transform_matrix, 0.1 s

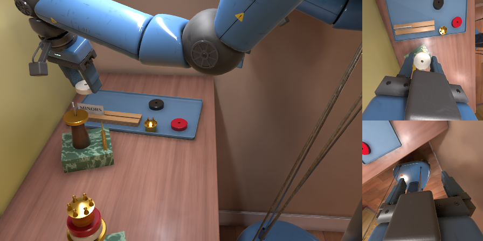R 324 -225 147, 8 0 -100, 0 -100 0, 94. L 595 148 191, -3 -34 -94, -100 9 -1, 45. Camera 152 677 561, 30 -75 -58, -93 -38 1
right matrix: 0.996 0.000 0.085 0.324 -0.001 -1.000 0.003 -0.225 0.085 -0.003 -0.996 0.147; gripper: 0.094
left matrix: -0.085 -0.996 -0.025 0.595 -0.934 0.089 -0.345 0.148 0.346 -0.006 -0.938 0.191; gripper: 0.045

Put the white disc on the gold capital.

left matrix: -0.085 -0.996 -0.024 0.605 -0.936 0.088 -0.342 0.174 0.342 -0.006 -0.940 0.190; gripper: 0.032
